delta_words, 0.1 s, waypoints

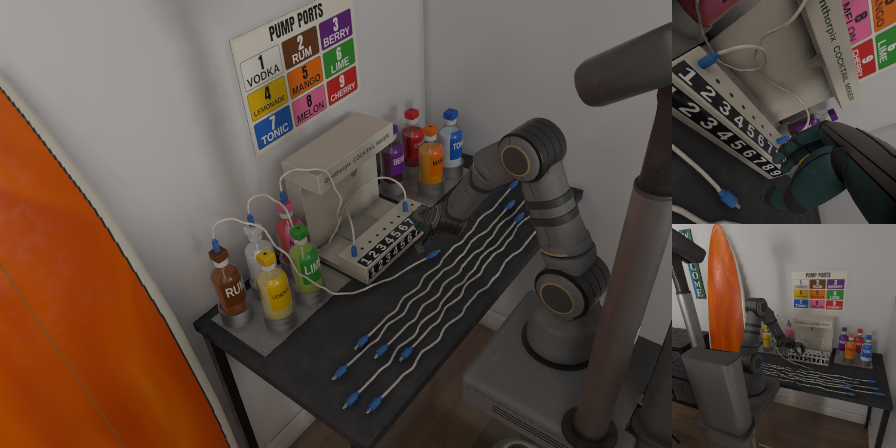R 123 939 1132, 13 94 33, -44 -24 86, 24, tips 13 21 104, 20 57 105, 5 57 105. Base. Camera 1072, -7 62 78, 99 11 0

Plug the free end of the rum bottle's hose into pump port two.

R right 15 down 45 away 40 tipnear 14 ccw 7 tipleft 1 close 1t500501500i500498500m499499500 B500500500
